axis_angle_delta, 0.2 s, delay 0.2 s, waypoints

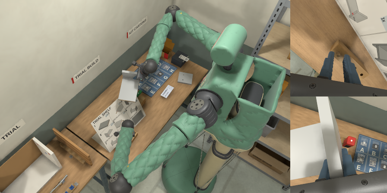R 609 11 1228, 55 -5 -84, 32 -91 26, 16. L 491 317 896, 0 0 -100, 50 -86 0, 20. Base. Camera 39 1030 2596, 25 -53 -81, -88 -47 4

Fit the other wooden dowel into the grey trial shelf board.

right position: -0.1 0.0 0.1; rotation: 0.92 -0.40 -0.04 0.3; gripper: 0.0
left position: -0.1 0.0 -1.3
base: 0.0 0.0 0.0
